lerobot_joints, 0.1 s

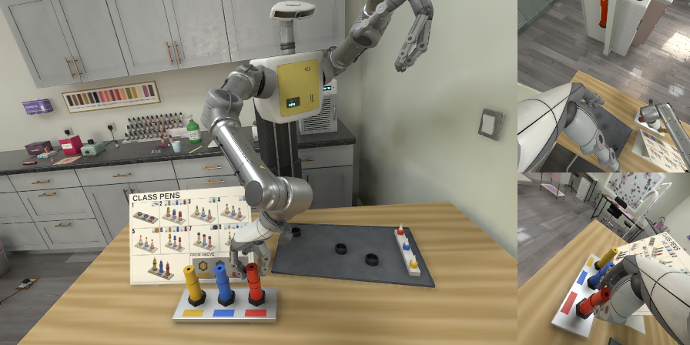R joints 71 55 -96 43 -98 90 -47, 642 -546 114, 0 0 -100, -63 -78 0, 28, tips 15 27 134, 26 71 135, 7 71 135, -12 47 60. L joints 111 2 -31 31 72 -100 80, 695 -204 586, -43 -54 -73, -79 -17 59, 104, tips 9 10 133, 25 -112 135, 6 -113 135, -11 -113 131. Torso joints 893. Base. Camera 1109 -708 593, -83 38 -40, 46 88 -12
{"right_j1.pos": 70.9, "right_j2.pos": 54.9, "right_j3.pos": -95.7, "right_j4.pos": 43.0, "right_j5.pos": -97.6, "right_j6.pos": 90.4, "right_j7.pos": -47.2, "right_grip.pos": 27, "right_thumb_x.pos": 14.7, "right_thumb_y.pos": 26.9, "right_thumb_z.pos": 133.9, "right_index_x.pos": 26.1, "right_index_y.pos": 71.4, "right_index_z.pos": 135.4, "right_middle_x.pos": 6.8, "right_middle_y.pos": 70.8, "right_middle_z.pos": 135.5, "right_ring_x.pos": -11.5, "right_ring_y.pos": 46.8, "right_ring_z.pos": 60.1, "left_j1.pos": 111.1, "left_j2.pos": 1.9, "left_j3.pos": -31.3, "left_j4.pos": 31.3, "left_j5.pos": 71.6, "left_j6.pos": -100.5, "left_j7.pos": 80.4, "left_grip.pos": 100, "left_thumb_x.pos": 8.8, "left_thumb_y.pos": 9.9, "left_thumb_z.pos": 133.1, "left_index_x.pos": 24.9, "left_index_y.pos": -112.5, "left_index_z.pos": 134.8, "left_middle_x.pos": 6.5, "left_middle_y.pos": -112.5, "left_middle_z.pos": 135.3, "left_ring_x.pos": -11.4, "left_ring_y.pos": -113.2, "left_ring_z.pos": 131.3, "t1.pos": 892.8, "forward.pos": 0.0, "left.pos": 0.0, "turn_left.pos": 0.0}

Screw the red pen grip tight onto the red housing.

{"right_j1.pos": 73.1, "right_j2.pos": 61.3, "right_j3.pos": -99.2, "right_j4.pos": 58.8, "right_j5.pos": -105.5, "right_j6.pos": 80.4, "right_j7.pos": -55.7, "right_grip.pos": 28, "right_thumb_x.pos": 14.7, "right_thumb_y.pos": 27.5, "right_thumb_z.pos": 134.4, "right_index_x.pos": 26.1, "right_index_y.pos": 73.1, "right_index_z.pos": 135.4, "right_middle_x.pos": 6.8, "right_middle_y.pos": 73.6, "right_middle_z.pos": 135.5, "right_ring_x.pos": -11.5, "right_ring_y.pos": 45.3, "right_ring_z.pos": 64.6, "left_j1.pos": 111.3, "left_j2.pos": 1.9, "left_j3.pos": -31.3, "left_j4.pos": 31.1, "left_j5.pos": 71.6, "left_j6.pos": -100.5, "left_j7.pos": 80.4, "left_grip.pos": 100, "left_thumb_x.pos": 8.8, "left_thumb_y.pos": 9.9, "left_thumb_z.pos": 133.1, "left_index_x.pos": 24.9, "left_index_y.pos": -112.5, "left_index_z.pos": 134.8, "left_middle_x.pos": 6.5, "left_middle_y.pos": -112.5, "left_middle_z.pos": 135.3, "left_ring_x.pos": -11.4, "left_ring_y.pos": -113.2, "left_ring_z.pos": 131.3, "t1.pos": 892.1, "forward.pos": 0.0, "left.pos": 0.0, "turn_left.pos": 0.0}
